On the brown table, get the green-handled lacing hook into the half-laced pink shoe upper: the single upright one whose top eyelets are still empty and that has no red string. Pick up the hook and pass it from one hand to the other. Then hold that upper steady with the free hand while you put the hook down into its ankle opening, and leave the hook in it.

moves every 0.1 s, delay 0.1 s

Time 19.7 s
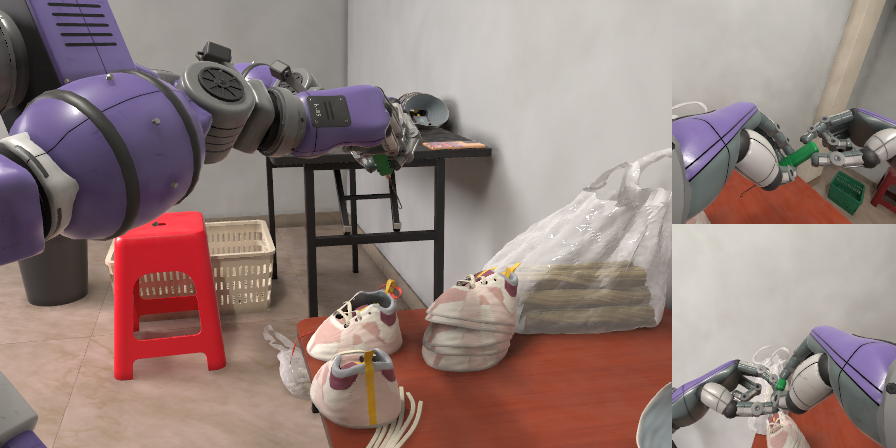C517 R510530430532550581593465485006t516532624i516564625m506543575r490540566e429528334 L514536437506551414407535514012t516467624i524440625m506440625r490457556e426528521

Rt499499500i500496500
Rt500505498i500495499m500500499
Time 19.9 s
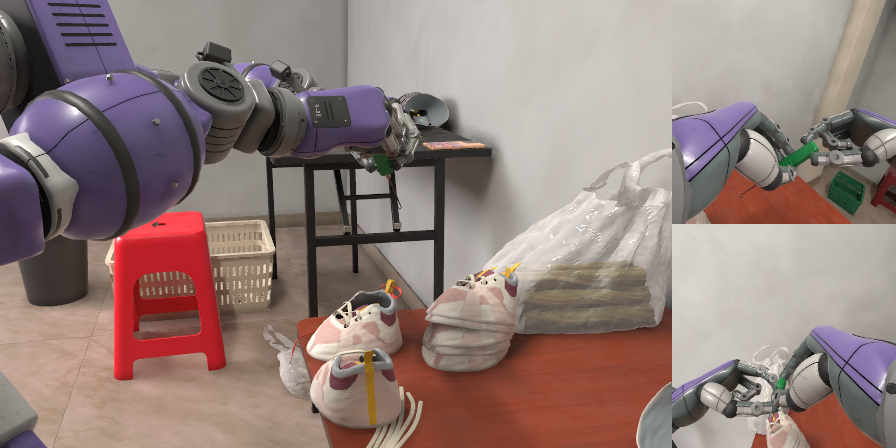C517 R510530430532550581593465485004t516534625i516563625m506543575r490540566e429528334 L514536437507551414407535514012t516467624i524440625m506440625r490457556e426528521

Rt501512496i502490497m500500497r500500497
R500500500t502519493i503486494
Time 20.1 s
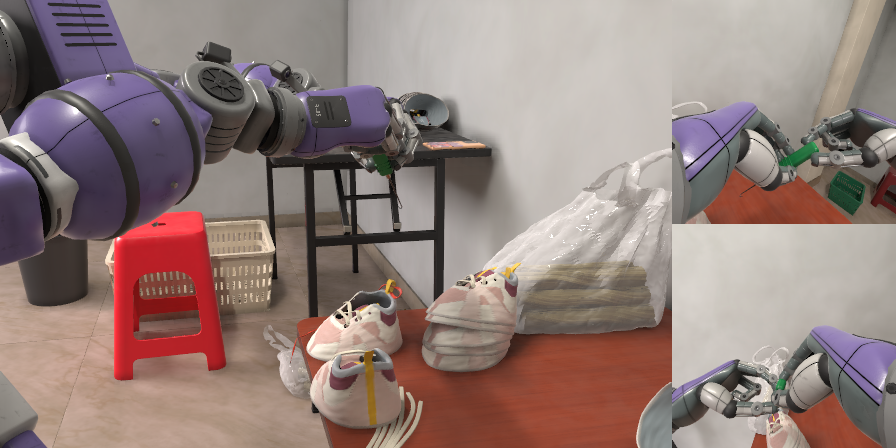C517 R510530430532550581593465485004t515533624i515562625m506543574r490540566e429528334 L514536437506551414407535514012t516467624i524440625m506440625r490457556e426528521

Rt501517494i502486495m500500497r500500497
Rt501517494i502485494m500500497r500500497
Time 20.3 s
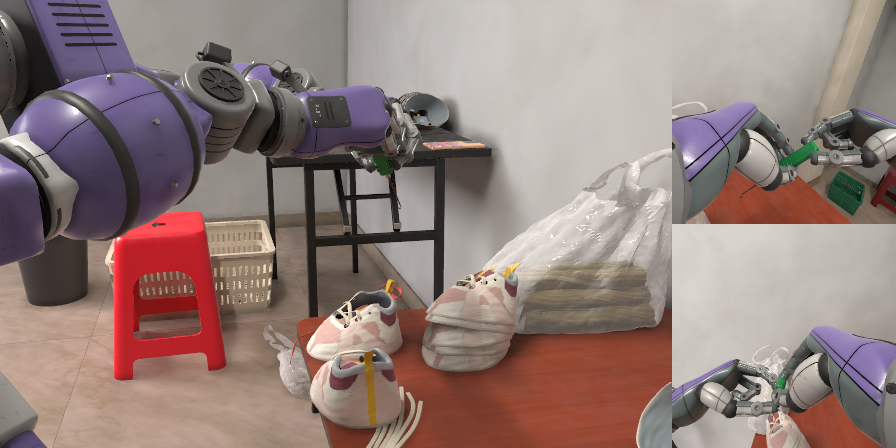C517 R510530430532550581593465485002t516535624i516562625m506543572r490540563e429528334 L514536437507551414407535514012t516467624i524440625m506441625r490457556e426528521

Rm500500497e501495498
Rm500500497r500500497
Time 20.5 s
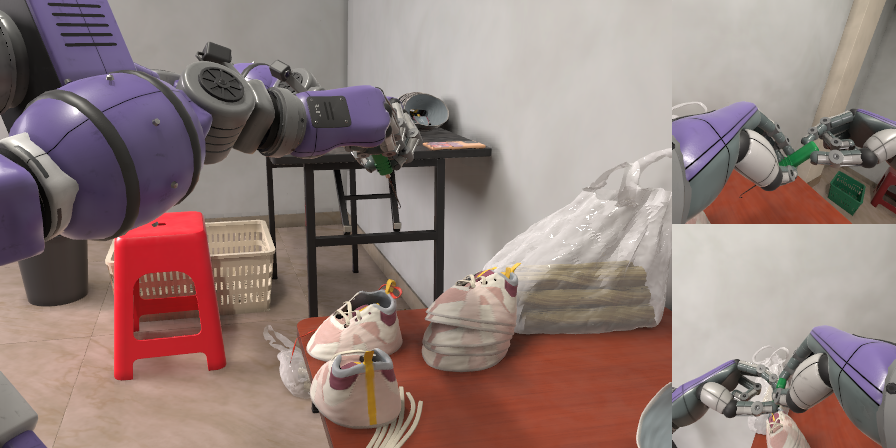C517 R510530430532550581593466485002t515535624i516562625m506543570r490540562e429528334 L514536437507551414407535514012t516467624i524440625m506441625r490457556e426528521

hold
Ri502485495m500500497r500501497
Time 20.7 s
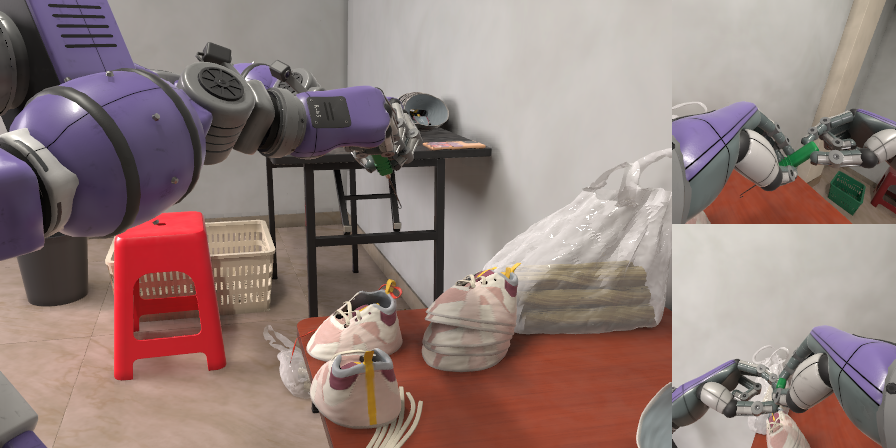C517 R510530430532550581593466485002t515535624i516562625m506543569r490540560e429527334 L514536437507551414407535514012t516467624i524440625m506441625r490457556e426528521

hold
Rm500500497r500501498 Lt500489497i499507498m500506498
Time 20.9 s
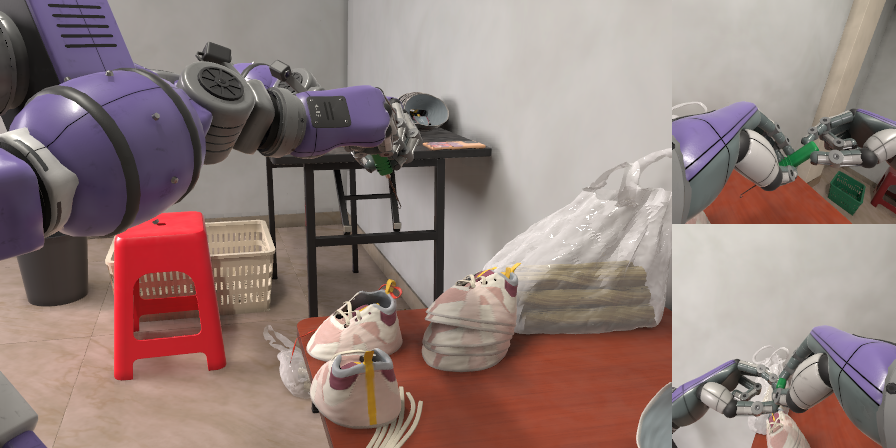C517 R510530430532550581593466485002t515535624i516562625m506544567r490541558e429527334 L514536437507551414407535514012t516467624i524440625m506441625r490457556e426528521

Lt500496499i500502499m500502499
Rm500501497r500501498 Lt500501500i500499500m500499500
Lt500501500i500499500m500499500
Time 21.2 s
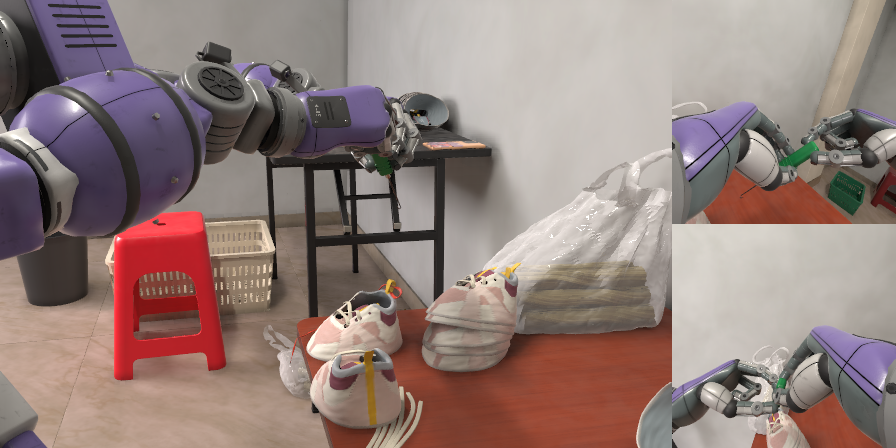C517 R510530430532550581593465485002t515535624i516562625m506544565r490542557e429527334 L514536437507551414407535514013t516468624i524440625m506440625r490457556e426528521

Lt500502500i500498500m500498500
Lt500502500i500498500m500498500
Lt500506500i500493500m500494500r500501501
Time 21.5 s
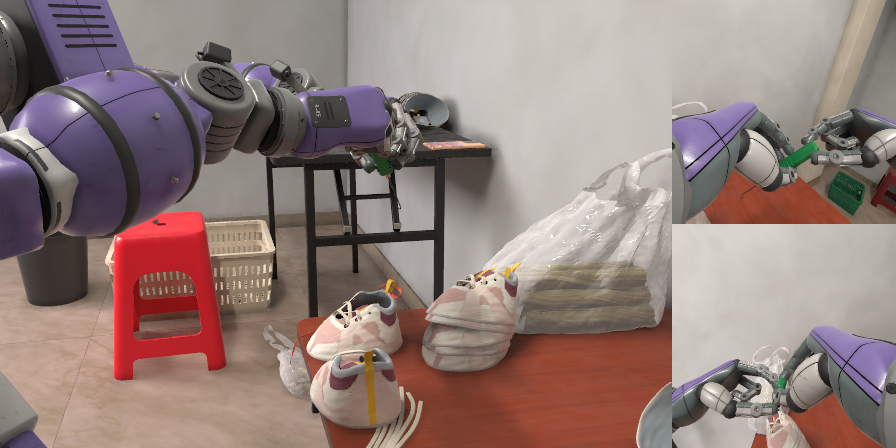C517 R510530430532550581593465485003t515535624i516562625m506545563r490542556e429527334 L514536437507551414407535514016t516470624i524438625m506439625r490457556e426528521

Lt499507500i500492500m500492500r500502505
Lm500493500r500503506
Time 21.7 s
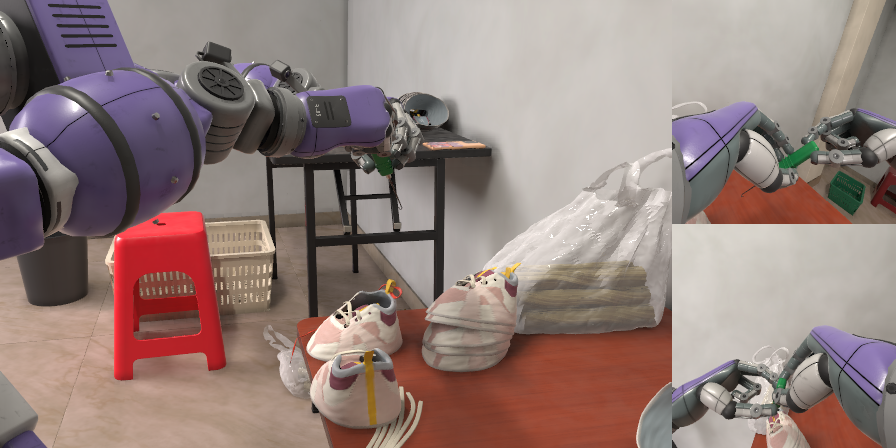C517 R510530430532550581593465485003t515535624i516562625m506545563r490542556e429527334 L514536437506551414407535514020t516472624i524436625m506437625r490457556e426528521

Lr500502506
Lr500501505
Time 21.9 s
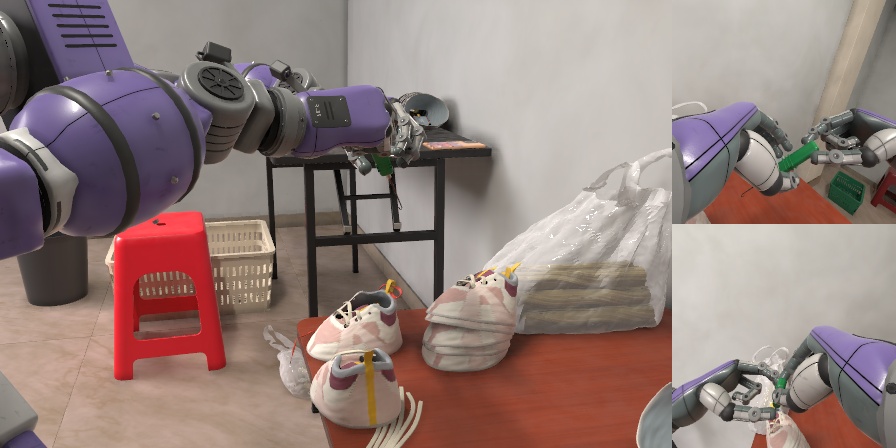C517 R510530430532550581593465485003t515535624i516562625m506545563r490542556e429527334 L514536437506551414407535514030t515476624i524430625m506431625r490459560e426528521

Lm500499500
Lr500500502
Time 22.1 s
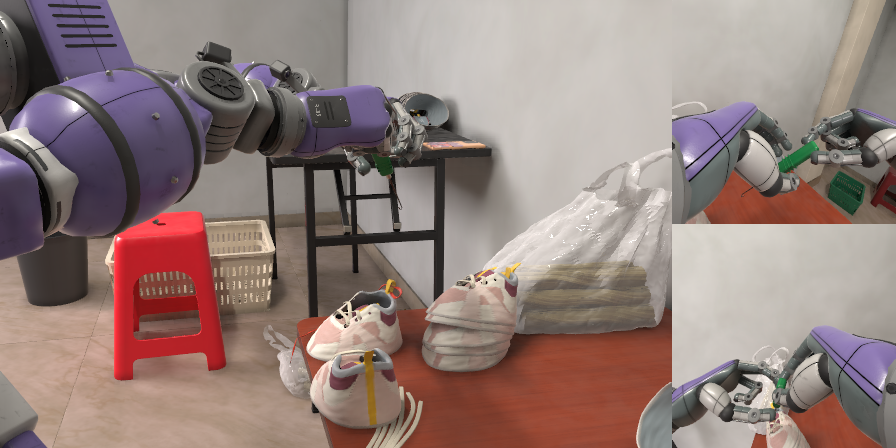C517 R510530430532550581593465485003t515535624i516562625m506545563r490542556e429527334 L514536437506551414407535514032t515477624i524430625m506430625r490460564e426528521

hold
Lr500500501
L500497505
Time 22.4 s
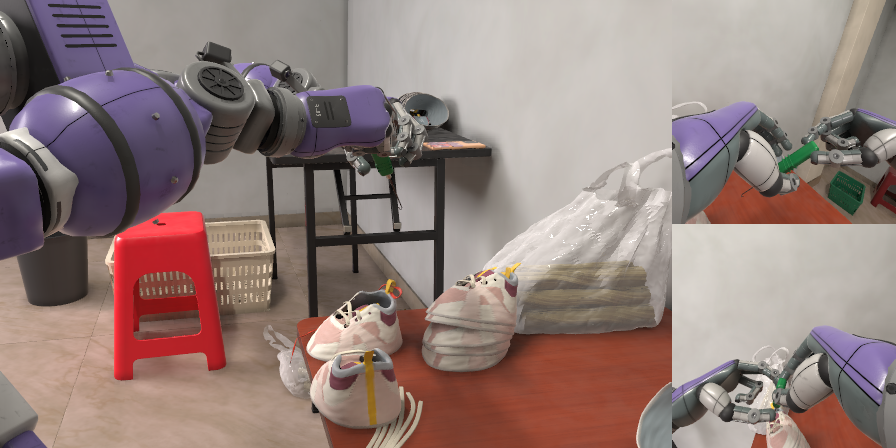C517 R510530430532550581593465485003t515535624i516562625m506545563r490542556e429527334 L514536437506551414407535514033t515477624i524429625m506429625r490460565e426528521

L499495510
L498500511501498502500t500495500i499502500m500502500r500500499
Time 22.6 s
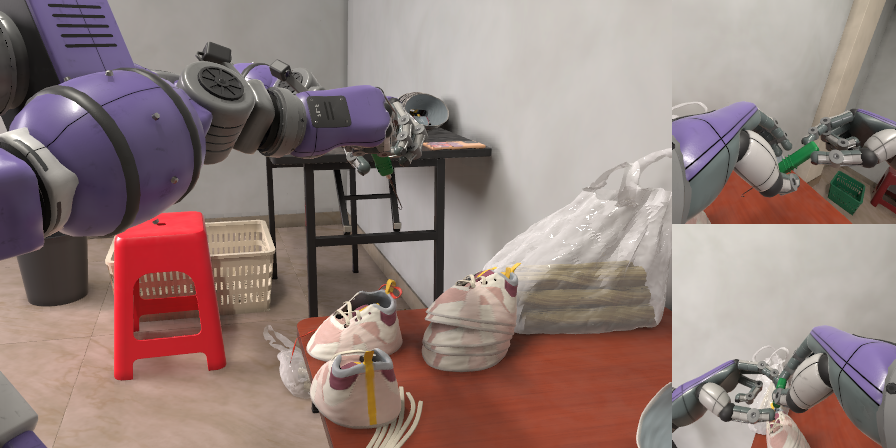C517 R510530430532550581593465485003t515535624i516562625m506545563r490542556e429527334 L514536438506551414407535514033t515477624i524429625m506429625r490460566e425528521

Rt503516495r500501500 L499508510502495504500t500498500i500502500r500499500
R497503498498499499500 L499520503504493505500t500497500e497478505
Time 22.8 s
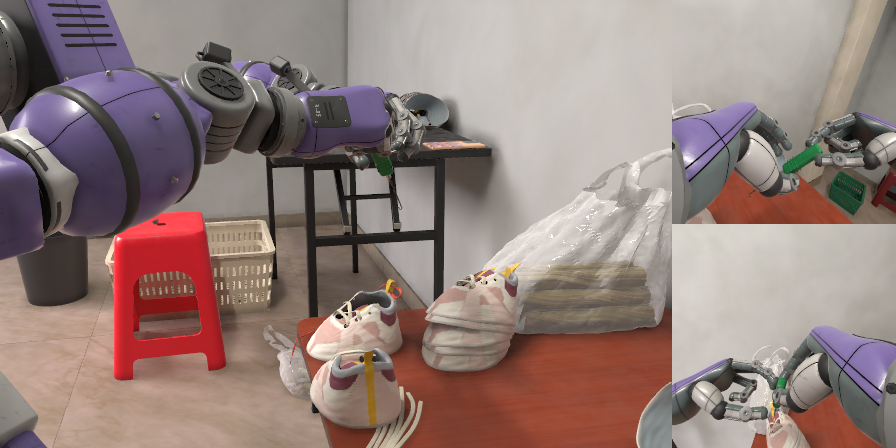C517 R510530430532550581593465485003t515535624i516562625m506545563r490542556e429527334 L513536441507551414407534513032t515476624i524430625m506429625r490460566e423528522

R494506496496498499500 L500528495505493506500t500501500r500500501e505468506
R493507495495498498500 L499531491504493507500t499500500i500501500m500501500e513463504
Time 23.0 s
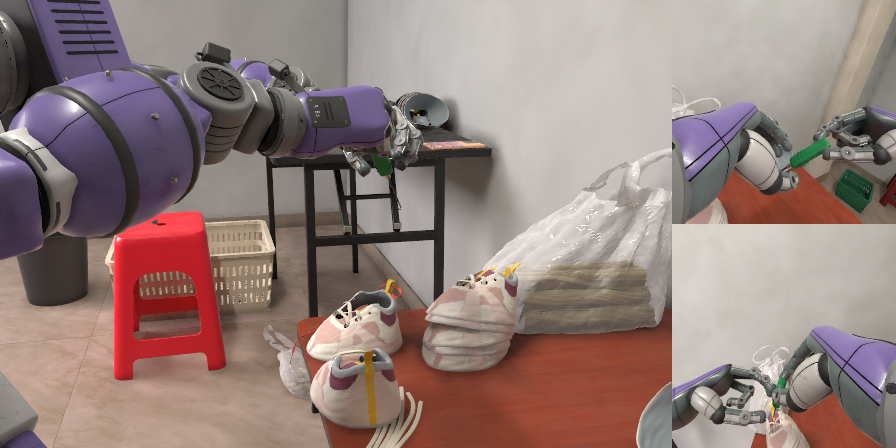C517 R509530429531550581593465486003t516535624i516562625m506545563r490543556e429527333 L513540442509554416405530509028t515474624i524431625m506431625r490459566e422524523

R493509496495498498500e498499495 L498526491503494505500t500497500i500502500r500500499e508490500
R492510495495498498500 L498522493503495504500t500499500i500501500r500500499e500521497
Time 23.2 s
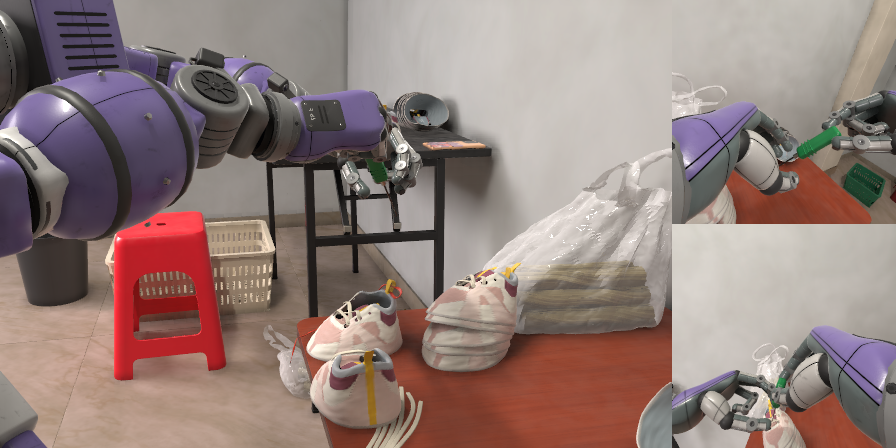C517 R508532428531553579592463488003t516536624i516562625m506545563r490543556e428526332 L513547440511557419403525504028t515475624i524432625m506431625r490460566e425516524

R491510495494498498500 L501519495503495504500
R491509495494498498500 L501518495503495504500t500502500r500500501
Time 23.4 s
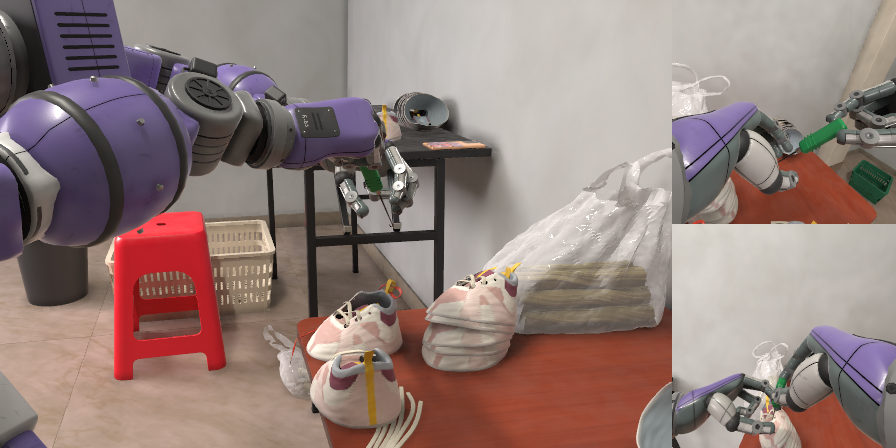C517 R506534427531555577592461491003t516536624i516562625m506545563r490543556e427526330 L513552438512559420402522502025t515473624i524433625m506432625r490460566e425520523

R491510495494498498500 L500518495503495504500t500501500
R488514493492497496500e492508491 L500525493504493505500m500501500
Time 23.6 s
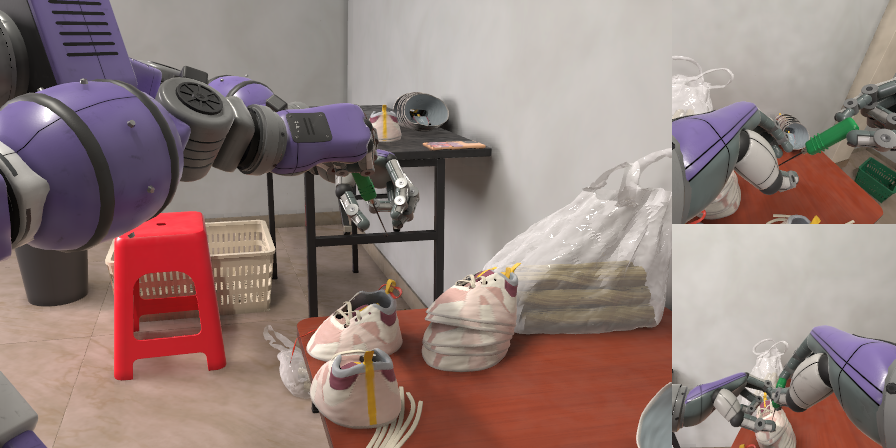C517 R504536426531558575591459494003t516536624i516562625m506545563r490543556e426526328 L513556437513561422402519498026t515474624i524433625m506432625r490460566e425526522

R481521489487496495500e488512487 L500539489506490508500t500499500
R477526486484495494500e486511484 L500548486507488510500i500501500
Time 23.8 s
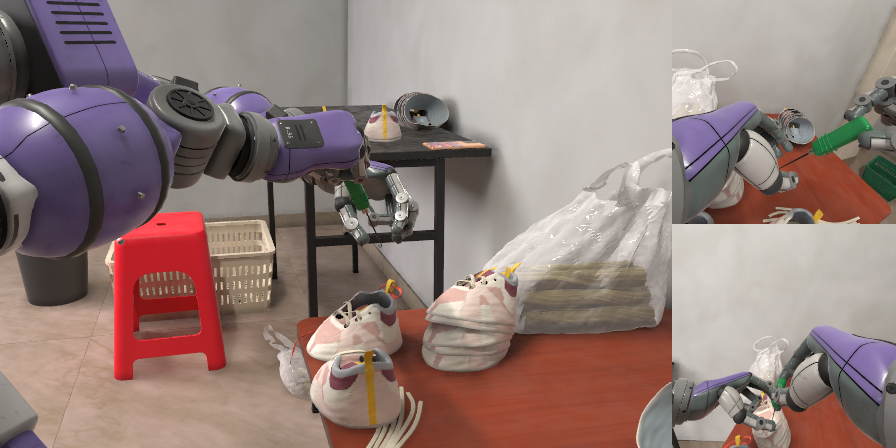C517 R502539425531562572590457499003t516536624i516562625m506545563r490543556e425527327 L513561436514564424401515494027t515474624i524433625m506432625r490460566e425532520

R476527486483494493500e485512485 L500549485507488510500t501493499i499504499m500502499r500500498
R476527486484494493500e484515486 L500542487506489509500t501489498i499506499m500504499r500500497
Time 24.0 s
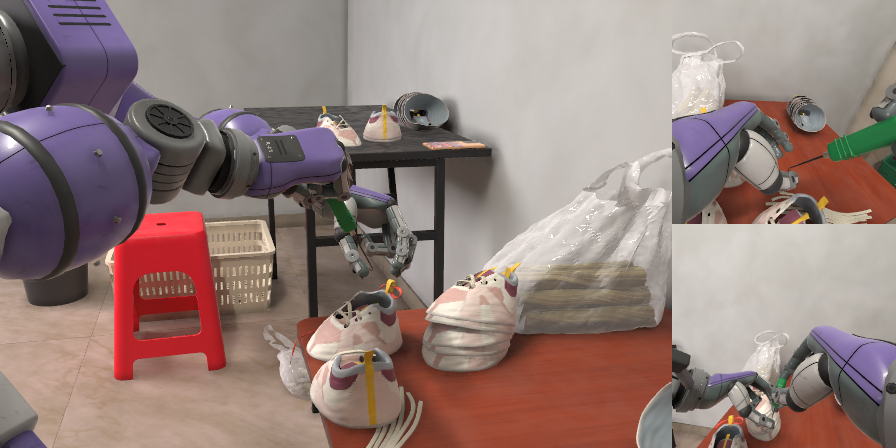C517 R497545421531569565588453507003t516535624i516562625m506545563r490543556e422530323 L513572433516569429401508486026t515474624i524433625m506433625r490460566e427542516

R476528486484494494500e483516487 L500531490505492507500t501486496i499507498m500506498r500500497
R479524488485495495500e484516491 L500519494504496504500t500491497r500500497
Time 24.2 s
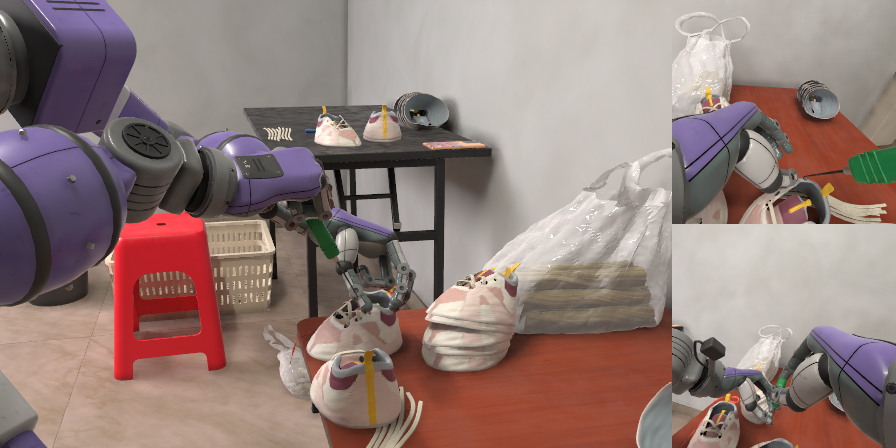C517 R491551418533575558585450517003t516535624i516562625m506545563r490543556e418533320 L513581430517573433403502478018t516468623i523436625m506434624r490459565e428549511

R485516492489496496500e488513495 L500508498t499508502i501496501m500498501r500500502
R491511495494498498500e492509497
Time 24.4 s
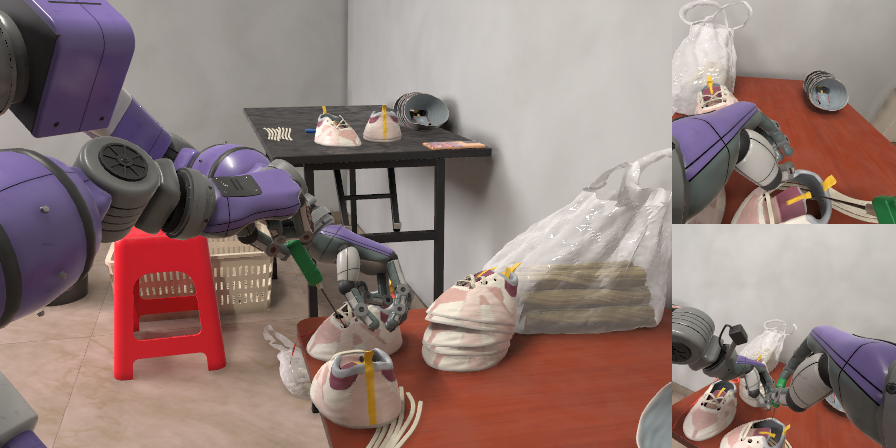C517 R487557415534580550582449526003t516535624i516562625m506545563r490543556e414537318 L513586429517575436403500474006t516461621i523440624m506438623r490459563e430553509

Re497504499 L500500501500500500500
hold
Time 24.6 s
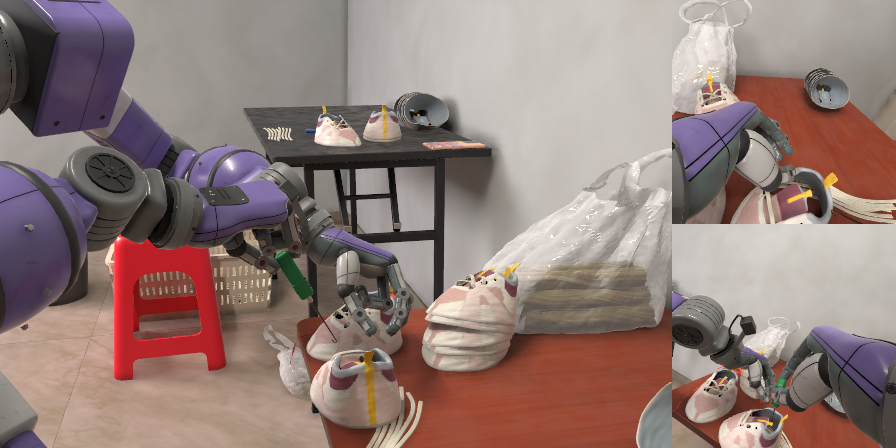C517 R484560414535581547580449530003t516535624i516562625m506545563r490543556e412540317 L513587429517575437403500474017t515468624i524436625m506436624r490460565e430553508

hold
hold
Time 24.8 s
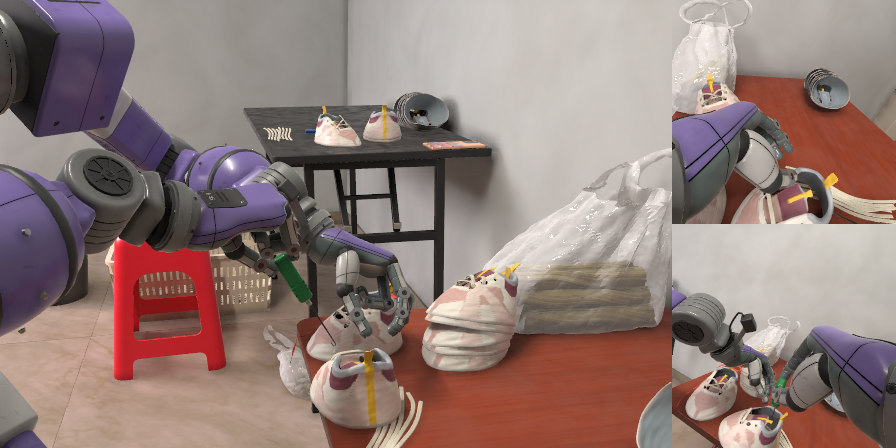C517 R484560413535582546580449530003t516535624i516562625m506545563r490543556e412540317 L513586429517575437403500474022t515472624i524435625m506435625r490459566e430553509

Rt501516495i503484495 L500502499
L500506499500499500500
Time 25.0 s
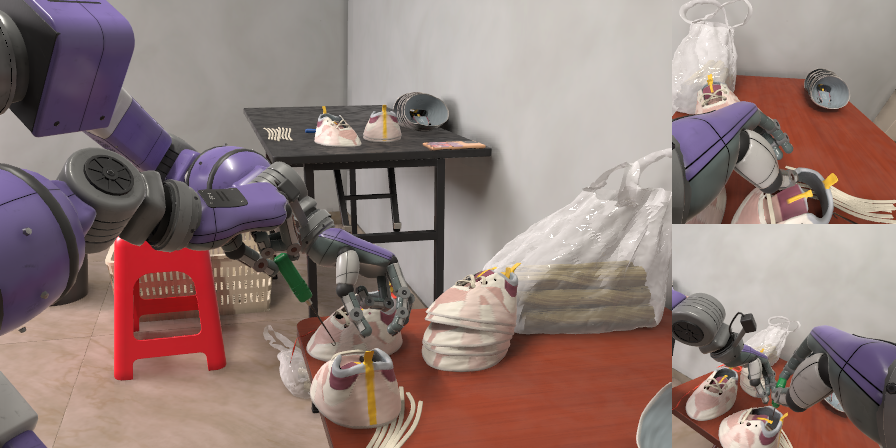C517 R484560413534582547580449530003t516535624i516562625m506545563r490543556e412540317 L513586429517575437403500474022t515472624i524435625m506435625r490459566e430553509

L501510497
L502513495
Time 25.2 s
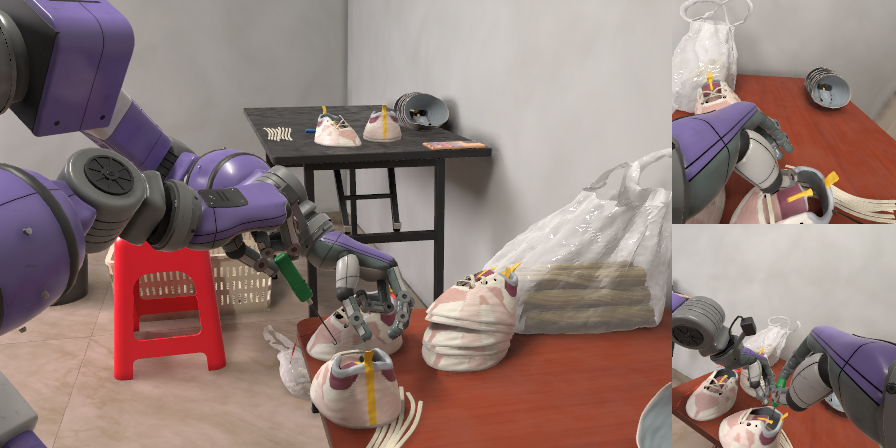C517 R484560413534582547581449530003t516535624i517562625m506545563r490543556e412540317 L513588429517575437404500473022t515472624i524435625m506435625r490459566e429554508

L502513493
L502511493
